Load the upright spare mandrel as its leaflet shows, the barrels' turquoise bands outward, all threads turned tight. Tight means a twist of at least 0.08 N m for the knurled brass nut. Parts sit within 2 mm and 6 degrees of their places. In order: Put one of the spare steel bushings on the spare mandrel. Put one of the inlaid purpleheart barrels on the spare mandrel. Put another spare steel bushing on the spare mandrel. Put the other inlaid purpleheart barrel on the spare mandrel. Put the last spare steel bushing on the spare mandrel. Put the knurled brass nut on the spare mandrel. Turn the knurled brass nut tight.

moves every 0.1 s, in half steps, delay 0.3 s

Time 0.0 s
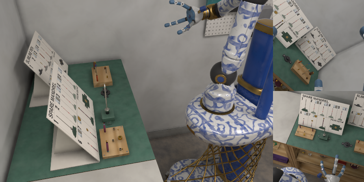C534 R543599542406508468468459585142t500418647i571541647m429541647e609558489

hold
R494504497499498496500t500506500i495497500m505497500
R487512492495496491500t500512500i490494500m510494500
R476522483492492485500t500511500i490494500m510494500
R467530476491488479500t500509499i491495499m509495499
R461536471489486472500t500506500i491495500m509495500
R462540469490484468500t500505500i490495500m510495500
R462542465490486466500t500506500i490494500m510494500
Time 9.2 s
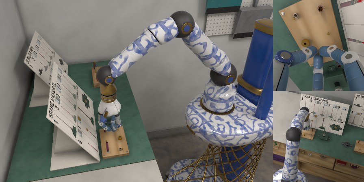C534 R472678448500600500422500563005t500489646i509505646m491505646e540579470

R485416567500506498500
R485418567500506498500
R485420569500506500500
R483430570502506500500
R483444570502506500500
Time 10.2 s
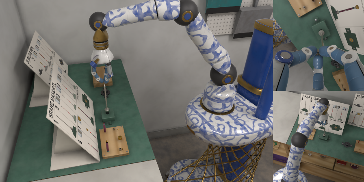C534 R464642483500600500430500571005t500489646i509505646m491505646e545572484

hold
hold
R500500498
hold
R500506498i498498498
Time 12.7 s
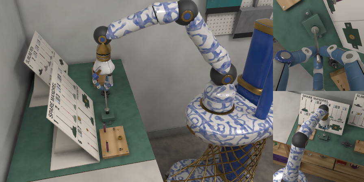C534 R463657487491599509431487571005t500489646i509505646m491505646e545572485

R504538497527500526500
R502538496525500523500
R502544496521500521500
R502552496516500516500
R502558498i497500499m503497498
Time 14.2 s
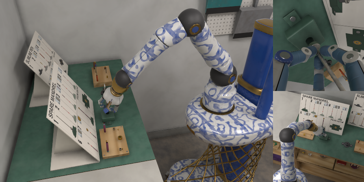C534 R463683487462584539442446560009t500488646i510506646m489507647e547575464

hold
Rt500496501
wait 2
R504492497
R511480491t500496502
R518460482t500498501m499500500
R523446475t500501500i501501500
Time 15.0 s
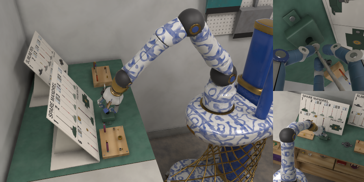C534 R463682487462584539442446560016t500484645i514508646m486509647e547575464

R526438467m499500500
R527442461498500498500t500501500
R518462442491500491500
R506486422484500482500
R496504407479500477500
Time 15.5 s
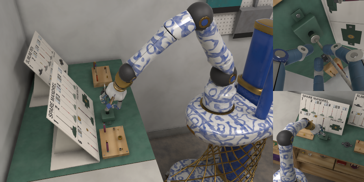C534 R468672482462584539442445560019t500482646i515509646m485509647e556569466

R493512400475500475500
R491516398473500474500
R491518398473500476500
R491518400473500476500
R493518402473500476500
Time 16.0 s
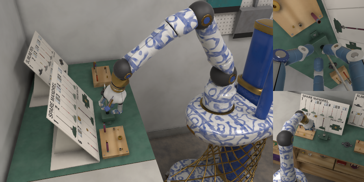C534 R470668461474593527435463567019t500482646i515509647m485509647e554570466

R492522410475500477500
R493526427478500481500
R496532453485500488500
R497532479e479520503
R499520494
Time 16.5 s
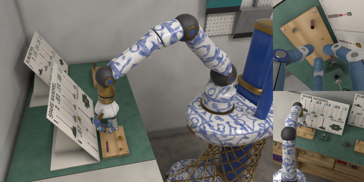C534 R469673435495600506431492572019t500482646i515509647m485509647e541580462

hold
hold
hold
R498512500
R498524500
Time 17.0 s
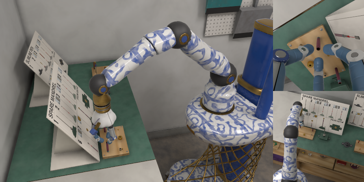C534 R469679429500600500431500572019t500482646i515509647m485509647e536585462

R500536500
R500540500
R500538500
R500528500
R500514500
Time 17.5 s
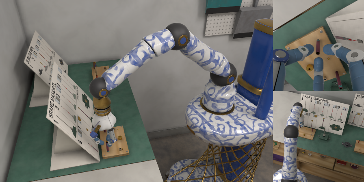C534 R468683429500600500431500572019t500482646i515509647m485509647e535587461

hold
R500500500
Rt500503500i498498500m503498500
Rt500505500i496497500m504497500
Rt500505500m505497500
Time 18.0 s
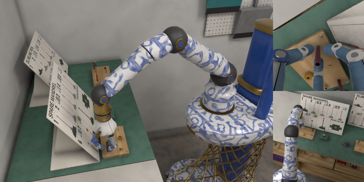C534 R468689429500600500431500572019t500482646i515509647m485509647e533589460

Rt500505500i496498500m505497500
Rt500505500i496498500m505497500
Rt500505500i496498500m505497500
Rt500501499i498499499m503498498
Rt500502498i497498497m504498497
hold
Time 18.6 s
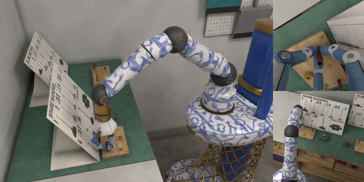C534 R468689429500600500431500572007t500489647i511506647m490506647e533589460

Ri497498498
Rt500502499
hold
hold
R500486500
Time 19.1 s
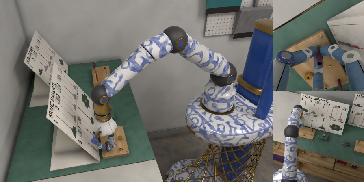C534 R468689429500600500431500572006t500489646i510506646m491505647e533589460

R500470502
R501450508
R500434518
R497428540
R492428561
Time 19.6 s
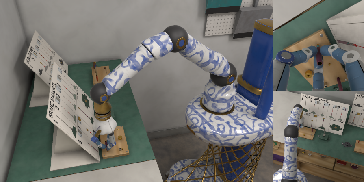C534 R468687429500600500431500572006t500489646i510506646m491505647e534588461

R492428576
R492430578
R494430578
R492430578
R492430580
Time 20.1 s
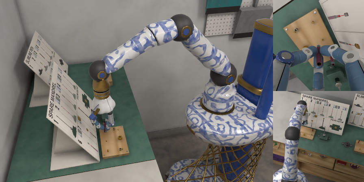C534 R467669440500600500431500572006t500489646i510506646m491505647e539580468

R492430578
R494430578502500500500
R494434580
R494444580
R492460576
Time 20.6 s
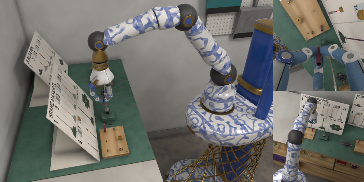C534 R465651461500600499431500572006t500489646i510506646m491505647e544574477

R493476572
R493490566
R494506548
R497518526
R499516510
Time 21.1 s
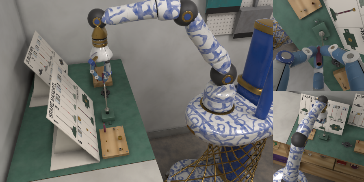C534 R464638480500600500431500572006t500489646i510506646m491505647e545572484

hold
hold
hold
R500508498
R501516496
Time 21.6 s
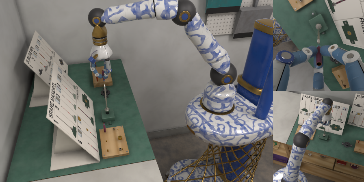C534 R463640487500600500431500572006t500489646i510506646m491505647e544573487

R500516498
R500512500
R501510504
R501510504
R500510502
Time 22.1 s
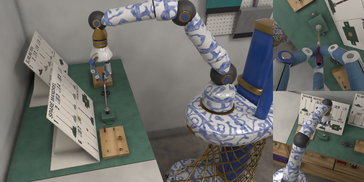C534 R463643487500600500431500572006t500489646i510506646m491505647e544573486

R500510500
R500506498m502498499
hold
hold
hold
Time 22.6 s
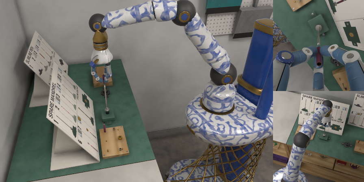C534 R463646488500600500431500572006t500489646i510506646m491505647e544573486

R500512500
R500528500500500502500i498499499m503498498
R500540500503500504500
R502544498509500507500
R502542496516500514500
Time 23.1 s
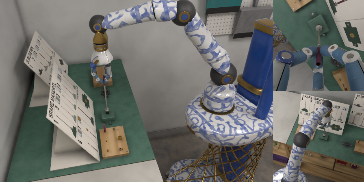C534 R463647487500600500431500572006t500489646i510506646m491505647e544573486

R502540496521500521500
R504536497525500525500
R504536497527500526500
R504536497527500526500
R502538496527500526500
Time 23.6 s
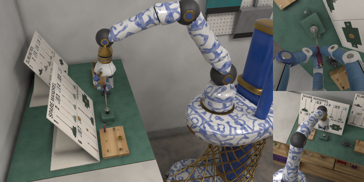C534 R463658487489599512432483571006t500489646i510506646m491505647e547571483

R502538496527500526500
R502540496525500523500e508506455
R502544496518500516500e497512463
R502548498509500509500t500503499i498497499m504500499e486516470
R500540500
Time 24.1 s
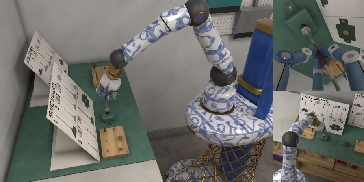C534 R463668487467588534439453563007t500489646i511506646m491504647e552569473

R500530500t500502499i498498499m503499499
R500516502t500501500i499500500m501499499
Rt500499500i500501500m499499500
Rt500498500i501502500m499500500
Rt500497500i502502500m498501500
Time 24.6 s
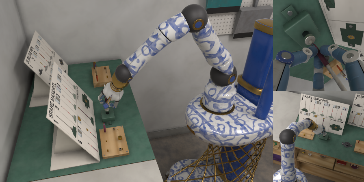C534 R464677487462584539442445560007t500489646i511505647m490505647e550572466

Rt500497500m498501499
Rt500495500i504502499m495503499
Ri503502500
Ri502501500
hold
Rm500501500
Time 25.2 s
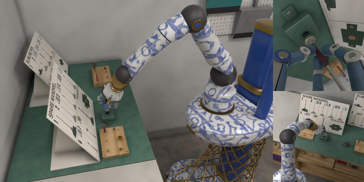C534 R464677487462584539442445560014t500485646i514508647m487506646e550572466

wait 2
R505488495
R510474487
R521454479
R528440471i499500500
R529442463495504495500t500503499i495497498m505497498
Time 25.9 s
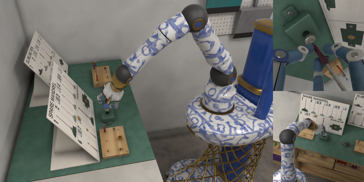C534 R464676486462584539442445560020t500482646i516509647m485509646e550572466

R526460455489510491500t500499500i499500500m500500501
R516504454476520483500t500503499i496498498m504498498
R506544450463530477500t500499501i502501501m499501501
R499568449455534472500t500500501
R499572449454536470500m498501501
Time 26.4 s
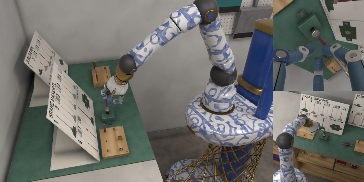C534 R471664477467587536443451566016t500483646i513508646m486508646e559566469

R500570456457532472500
R499568464463528477500
R499558478476518487500
R499544490
R502526496496502499500
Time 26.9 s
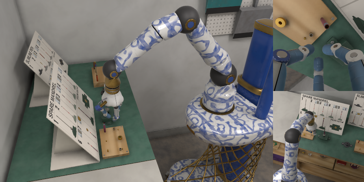C534 R472682464496600508459491591017t500483647i515508647m486508647e544575471

hold
hold
hold
R500508500
R500518498
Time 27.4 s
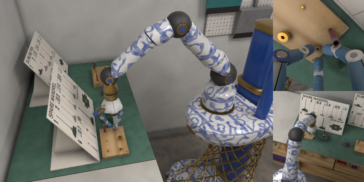C534 R473690462500600500464500593018t500483647i515508647m486509647e538580473

R500522498
R500518500
R500512500
hold
Rt500503500i498499500m502499500
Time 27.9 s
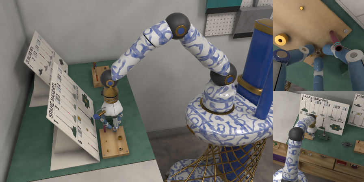C534 R473693461500600500464500593018t500483647i515508647m486509647e537581472

Rt500505500i496498500m504498500
Rt500505500i496497500
Rt500505500i496497500m504497500
Rt500505500i496497500m504497500
Rt500505500i496497500m504497500
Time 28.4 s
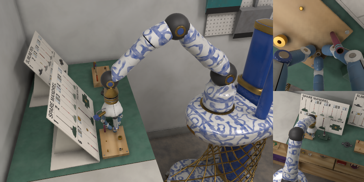C534 R473694461500600500464500593012t500487647i512507647m488507646e536581472

Rt500502499i498499499m502499499
Rt500503497i496498497m504498497
hold
Rt500503498m503498498
hold
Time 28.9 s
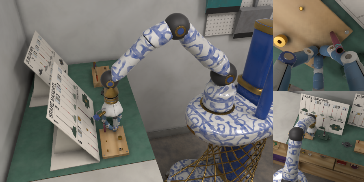C534 R473693461500600500464500593005t500490647i510505647m490506647e536581472

hold
R502488502
R502470502
R499446504500496500500
R495428507500492500500
R493414519500480500500
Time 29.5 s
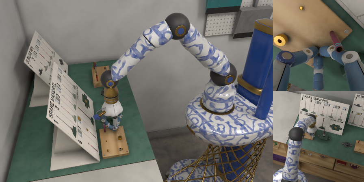C534 R473692461500600500464500593005t500490646i509505646m491505646e537581472

R490404529500470500500
R487398537500464500500
R485398538500462498500
R485398538500462498500
R485402538500462500500
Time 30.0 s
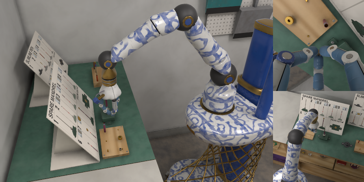C534 R471671466499600500450500586005t500490646i509505646m491505646e544574476

R484412544500460500500
R481426550500462500500
R478452558502466500500
R478478560502472500500
R482504546500480498500
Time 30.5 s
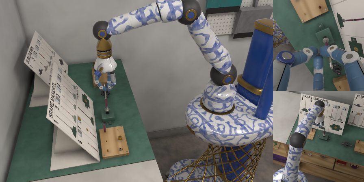C534 R467647476500600500423500564005t500490646i509505646m491505646e548571483

R488516527500488500500
R494514511
R499506504
hold
hold
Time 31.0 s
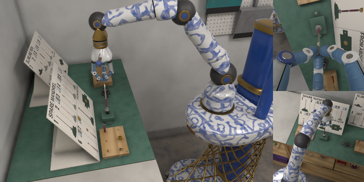C534 R463644487500600500412500548005t500490646i509505646m491505646e544573488

R502508496
R503516492
R501516494
R500512500
R499510504
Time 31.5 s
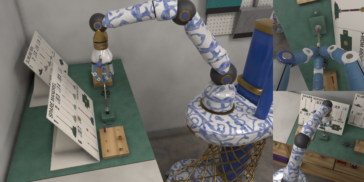C534 R463646487500600500413500548005t500490646i509505646m491505646e544573488

R499510504
R500508502
R500508500
hold
hold
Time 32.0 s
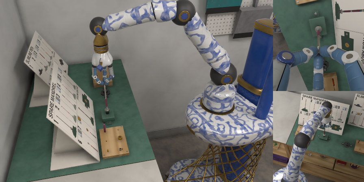C534 R463649487500600500413500548005t500490646i509505646m491505646e544573488

hold
R500512500
R500526500e495504507
R500544500t500502499m504499498
R500558500
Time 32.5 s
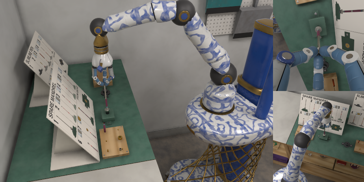C534 R463650487500600500413500548005t500490646i509505646m490505646e544573488

R500562498
R500558498
R500544500
R500532500t500502500i498499499m503498499
Rt500501500i499500500m501499500
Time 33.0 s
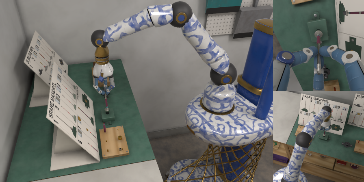C534 R463663487500600500412500548005t500490646i509505646m491506646e541575488

R500504500t500499500i501500500m499500500
Ri501501500m499501500
Rt500498500i502501500m498501500
Rt500497500i502501500m498502500
Rt500495500i503502500m497502500
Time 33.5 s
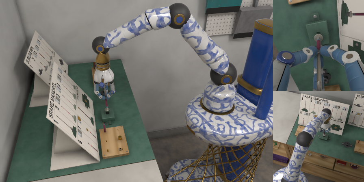C534 R463669487500600500412500548007t500489647i510506646m490506647e539577488

Ri503502500
Rt500497500
Rm499500500
Rm499500500
Ri501500500
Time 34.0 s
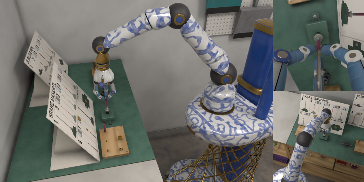C534 R463669487500600500412500548016t500484647i513508646m486509647e539577488

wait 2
R500488500
R500470500
R500444500
R500420500
R502406496
R502406488500498498500t500499500i501501500m499500500
R500444454500488498500
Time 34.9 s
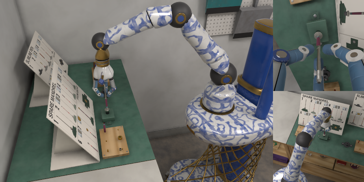C534 R463663487500600500412500548018t500483647i515508646m485509647e541575488

R496492421500478500500
R497542413500470500500
R497576427500468500500
R498594437500468500500
R498596441500468500500
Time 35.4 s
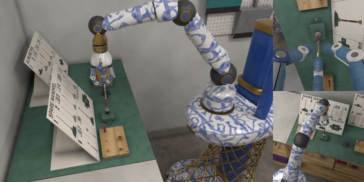C534 R463646478500600500409500541020t500482647i516509646m485509647e544573485

R499592449500470500500
R499584460498474502500
R501566476498484502500
R501544490
R501522496
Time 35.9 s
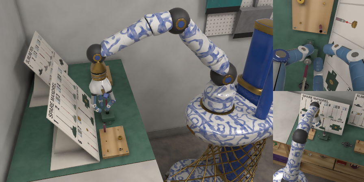C534 R462668462501600501401500514020t500482647i516509646m485509647e537579479

hold
R500500500
hold
R500502502
R502510500
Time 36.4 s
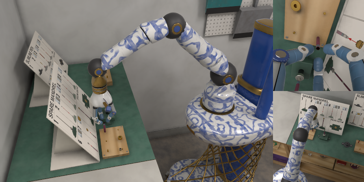C534 R462679458500600500400500507020t500482647i516509646m485509647e534583478

R502522498
R502534498
R500542500
R500538500
R500528500
hold
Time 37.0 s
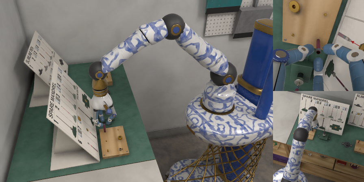C534 R463683458500600500400500507020t500482647i516509646m485509647e533584478

R500504500
hold
Rt500505500i496498500m505498500
hold
Rt500505500i496498500m505497500
Rt500505500i496497500m505497500
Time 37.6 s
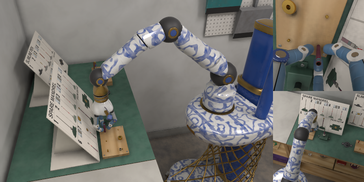C534 R463689458500600500400500507020t500482647i516509646m485509647e531586477

Rt500505500i496497500m505497500
Rt500505500i496497500m505497500
Rt500502499i496498498m504498498
Rt500502498
Rm503498497
